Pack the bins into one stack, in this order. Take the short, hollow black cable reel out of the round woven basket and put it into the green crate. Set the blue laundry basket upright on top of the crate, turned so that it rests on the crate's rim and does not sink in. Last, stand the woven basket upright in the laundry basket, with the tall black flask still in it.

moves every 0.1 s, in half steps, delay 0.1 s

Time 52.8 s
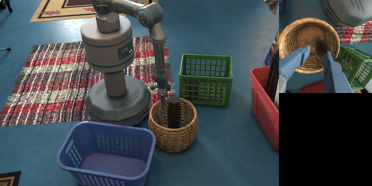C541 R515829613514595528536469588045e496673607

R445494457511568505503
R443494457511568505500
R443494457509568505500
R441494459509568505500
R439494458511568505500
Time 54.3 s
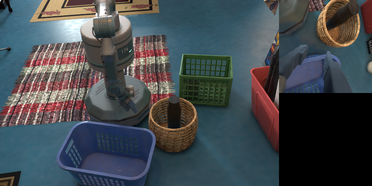C541 R463826582541591502570470435051e437672584

R411498485510568501500
R409498489510566501500
R410500495508564501500
R412502497508562501500
R416506498508560499500
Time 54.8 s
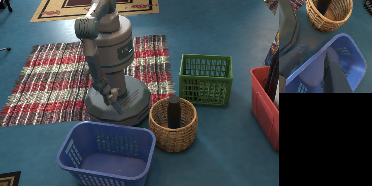C541 R440826580538592486521477405054e415672585

R418508496508558499500
R422516499508556501503
R426522497508552501500
R440530497506540501500
R462534499504526500500
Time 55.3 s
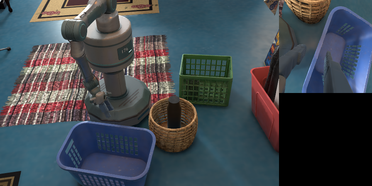C541 R421831579531592477476484404057e399677588

R484530502502512502500
R494514499500504502500
hold
R500496500
hold
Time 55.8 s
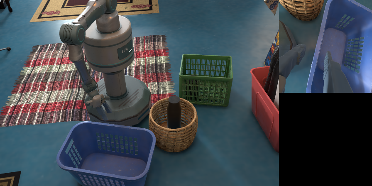C541 R419836579529593476471485406057e398681588

hold
hold
R504498502
hold
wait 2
R504518497
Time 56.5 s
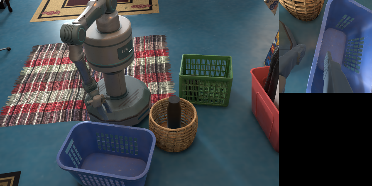C541 R419836579529593476471485406057e399681588

R511540491
R515560490
R516564488
R516558488498498500500
R515546490
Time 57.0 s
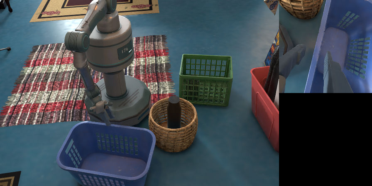C541 R423850576529593476471485405057e403695587

R513536494
R513536494500500500496
R515540496
R517544496500500500490
R518548498
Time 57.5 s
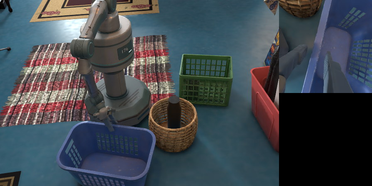C541 R427861575529593477472485405047e407706588

R518550498498500502497
R518548498
R514538500
R508520499
R502504500500500500500
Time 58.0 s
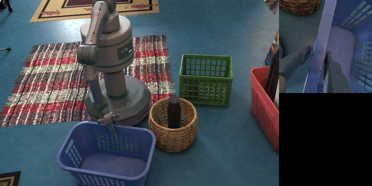C541 R430872574529593476472484405044e412717590

R500498500
R500498500500500500460
R500498500500500500460
R500496502500500500460
R500496500500500500467
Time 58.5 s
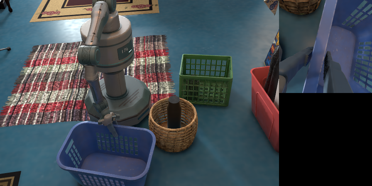C541 R431872574529593477472485405010e412717590

hold
R498494498498502500500
hold
hold
hold
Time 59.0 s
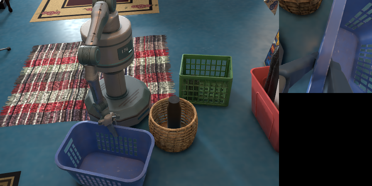C541 R431872574529593478472486405003e413717590

hold
hold
R498492496
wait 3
R498474498
R498448498
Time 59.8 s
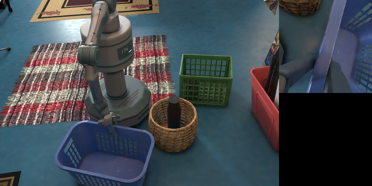C541 R431872574529593478472487405003e412715590

R498416496
R501390494
R504368497488498501500
R508358499490496501500
R518358504492494501500
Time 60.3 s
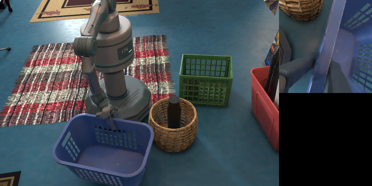C541 R431848575529593479471488405004e412689585

R525360507492492501500
R539362515490490501500
R548364518490488501500
R560372523490486501500
R571380529492482499500
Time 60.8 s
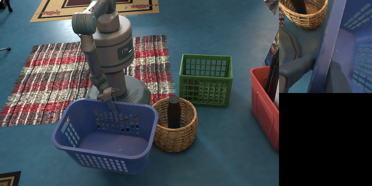C541 R440815579530594482479488403004e422656587

R582390534490478499500
R592398537490476499500
R602408539490474499500
R610418542490474497500
R618430542490472497500
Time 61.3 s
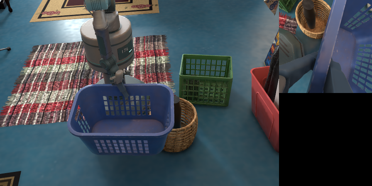C541 R462791589533594489497489401004e444633597

R622440543488470497500
R626450541490468497500
R630456540491468495500
R632464538491468493500
R636470539489468493500
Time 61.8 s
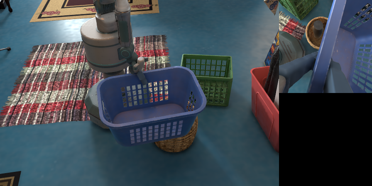C541 R493780600534594498523489403004e469624611

R636476541491468493500
R634480544491468493500
R624482561491468491500
R613484578493470491500
R604484593493472491500
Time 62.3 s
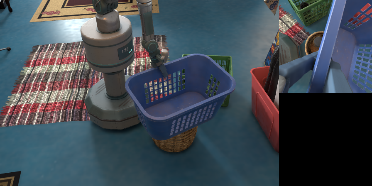C541 R524778614534594507548489413004e490624626

R599486601493472491500
R592486608493472491500
R587486609495472491500
R581486615495472491500
R574486618495472491500
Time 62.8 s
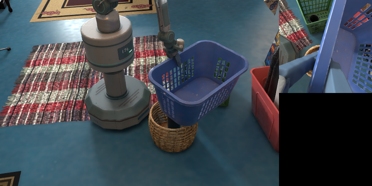C541 R546778641532594515568489428004e505626646

R568486621495474491500
R564486623495474489500
R557484626497476490500
R553484629497474490500
R547484631497474490500
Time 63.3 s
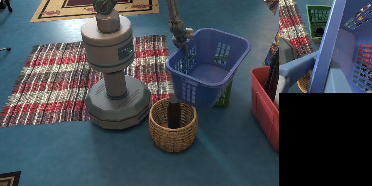C541 R560778673527594522583489446004e514627668

R540484634499476490500
R532484635499476490500
R528484636499476490500
R522486636499476490500
R514490635499478490500
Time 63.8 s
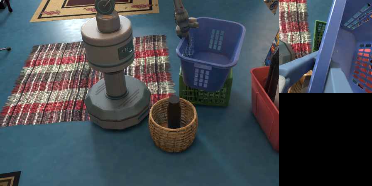C541 R566778707522594527593488466004e517629691

R510500620501480490500
R510510598501484490500
R511518562499490490500
R512518532
R511506511
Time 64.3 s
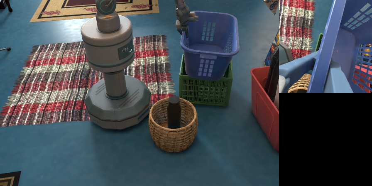C541 R566784731517593531597489480004e519636704

R512494503499500490500
hold
R512486501498498486500
hold
R510486501498500486500
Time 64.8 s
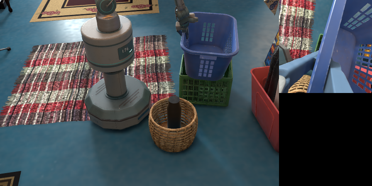C541 R566786732519593531597487480004e519637705

hold
R510486499
R510486499497500490500
hold
hold
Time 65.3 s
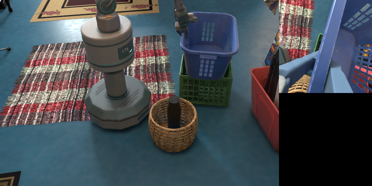C541 R567786732521593531597485480004e519637705

hold
hold
hold
R510504501
R510522501
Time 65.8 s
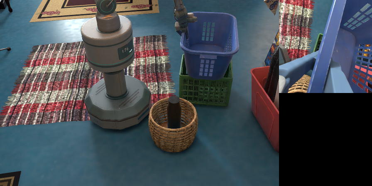C541 R566786732521593531597485480004e519637705

R510536499
R512536499497500490500
R512528499
R510522501500500500540
R508508501500498502540
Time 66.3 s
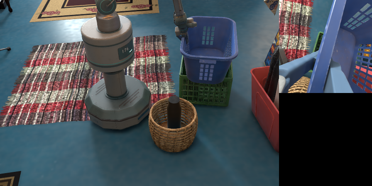C541 R567797732522593530597484480004e524647706

R508498499500500498540
R502498500500500496540
R500498500500500496517
hold
hold
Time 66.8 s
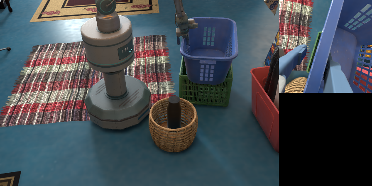C541 R568798732521593531597484480054e524648706

hold
hold
hold
R496500500
hold
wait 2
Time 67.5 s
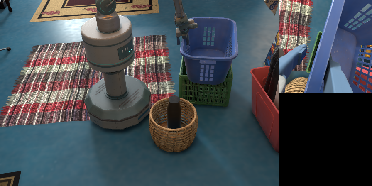C541 R568798732521593531597484480054e524648706

R497476492
R494452483
R491422473
R488404468
R486392464
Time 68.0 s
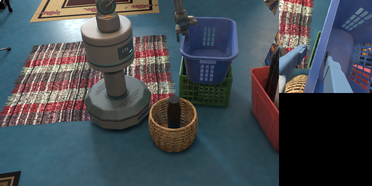C541 R567784727522592531597484480054e519636701

R485392460500502502500
R482404445500510504500
R483420425501520506500
R488448398503534508500
R493474376505546511500
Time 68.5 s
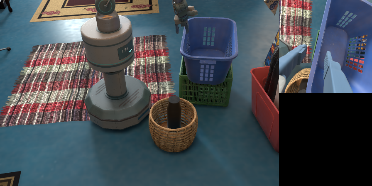C541 R564762711523593529594487467054e508617690

R492492364505554511500
R487498359505558513503
R479498360505560513500
R470500361505562511500
R462500364505562511500
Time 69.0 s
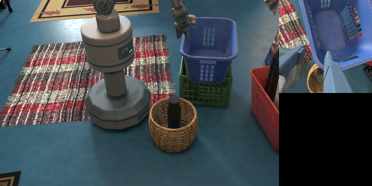C541 R560762676526594522566499425057e504614670

R456500364507562511500
R448500367507564511500
R441500370507564511500
R433498375507564509500
R426500380507564509503
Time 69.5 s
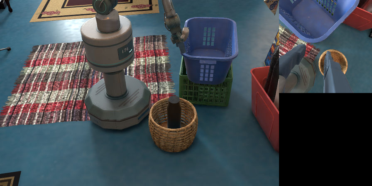C541 R547762642528595514516510402057e496613650

R417500385507566509500
R413500389507566509500
R404498394509568509500
R399500401509568509500
R394502413509568507500
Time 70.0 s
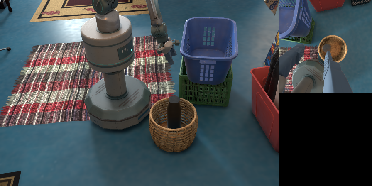C541 R524762614528596507459518411060e482611634

R389508422509566507500
R387522432509564505500
R393540439509562505500
R407566450507554505500
R424586461505544505500
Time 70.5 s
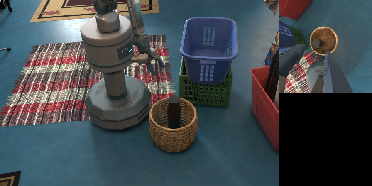C541 R497769596526596501418523448060e468616618

R447604473503530504500
R466612484502520504500
R483616492
R492614497498504502500
R498614500
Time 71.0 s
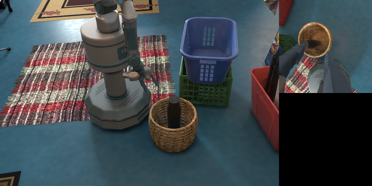C541 R489798592524597500410522462060e470641601

R500612500
R500612500
R502610500
R500608502
R500600500
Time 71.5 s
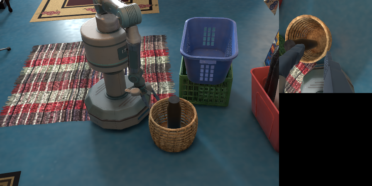C541 R489828592524597499410522462060e473670593

R500578500
R500552500
R500524500
R500506500
hold
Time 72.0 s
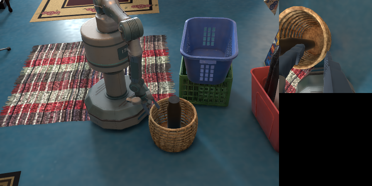C541 R489840592524597499410522462060e474683592

hold
R500498502
hold
R502498502
R502498502
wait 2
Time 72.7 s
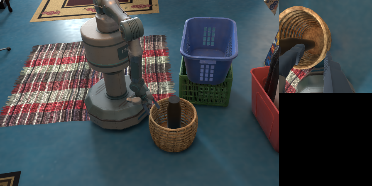C541 R489840592524597499410522462060e474683592

R498520502
R498542500
R496564500
R498572498
R498568502
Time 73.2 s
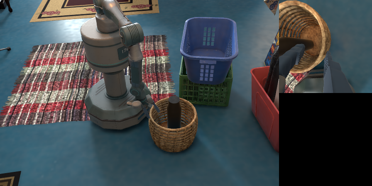C541 R489852592524597499410522462060e473695593

R502556500
R502544500
R502540502
R502538502
R504538502
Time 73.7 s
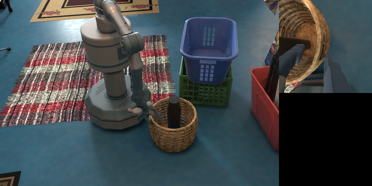C541 R489866592524597499410522462060e473708595

R504538500
R502538502
R502536502
R502530502
R502516500
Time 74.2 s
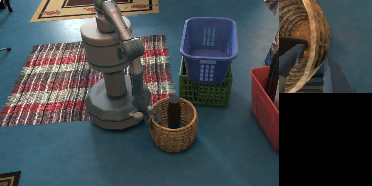C541 R490875592524597499410522462060e472718598

hold
hold
R500496500500500500460
R500498500500500500460
R500498500500500500460
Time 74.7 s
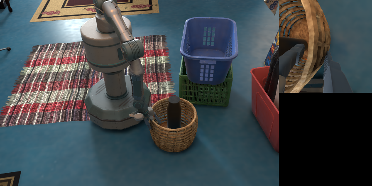C541 R490876592524597499410522462053e472719598

R500498502500500500460
R500496502498500500471
hold
hold
hold
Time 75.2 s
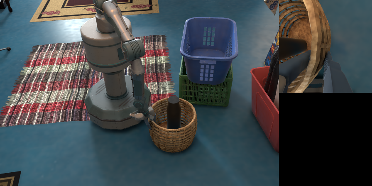C541 R490876592521598498409519462020e474718599

hold
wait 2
R500476502
R502452502
R504418502
R501392506
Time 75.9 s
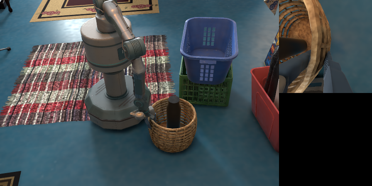C541 R490872593518598497410516458020e477711598

R500364498
R500360502
R504362502
R503368504
R503368504505500489500
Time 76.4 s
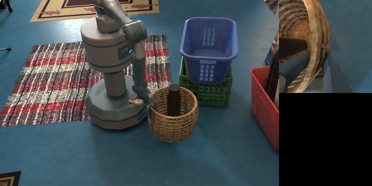C541 R490841592519598496409517462020e478679595

R503368504505498489500
R505368505
R507368505
R509370505503500488500
R511370507503498488500
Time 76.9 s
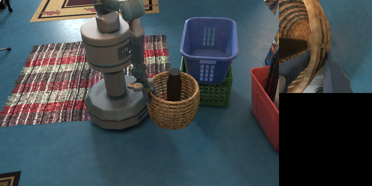C541 R492809592519598497410517461020e476647601

R513370508503496488500
R515370508
R517372508505498489500
R521372509505496489500
R527372509506494487500
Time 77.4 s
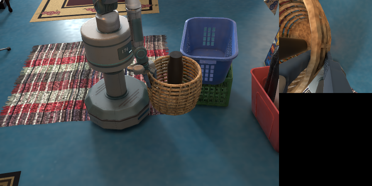C541 R495777593519598497411516457020e471619617

R529370508508494487500
R535370508509494489500
R539370509509492491500
R549374510507488489500
R559378513508488487500
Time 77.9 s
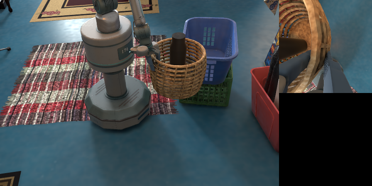C541 R503747596519598499415516450020e464600637

R573390517507484489500
R586404521507480491500
R601428528509476489500
R611450536510474487500
R614470544509472489500
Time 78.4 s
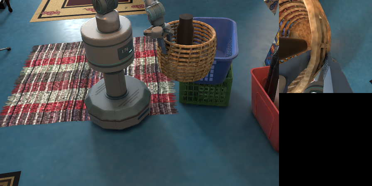C541 R524725600519598503426516435020e466595648

R613482552509472489500
R609490562511472489500
R607492567513472490500
R602492573513474492500
R600492577513474492500
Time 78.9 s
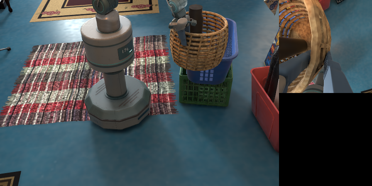C541 R552723614517598507445515418020e481601652

R595492580513474492500
R590494585515474494500
R588494589515474494500
R585492593515474494500
R579492596515474494500
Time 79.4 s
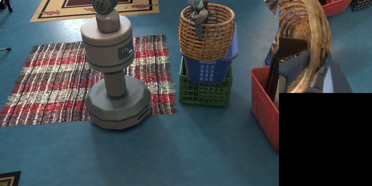C541 R578723637514598511468515406020e494608660

R575492600517476494500
R570492601515476496500
R568492605514476498500
R563494608514476498500
R555498607516476498500
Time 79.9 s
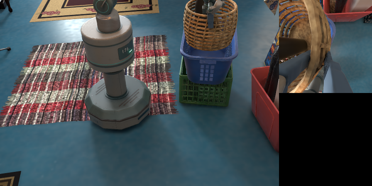C541 R595724660512598513488515402020e506616671

R549504599516480498500
R538512585516482500500
R523520557516490500500
R511522529516494500500
R501510508
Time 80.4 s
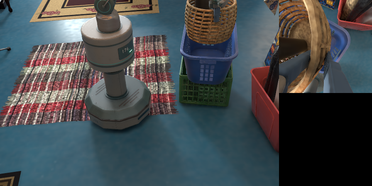C541 R606729681511598516503515401020e513624678

R496498503
hold
R496492502520502504500
R496490502522502505500
R496490502522500503500
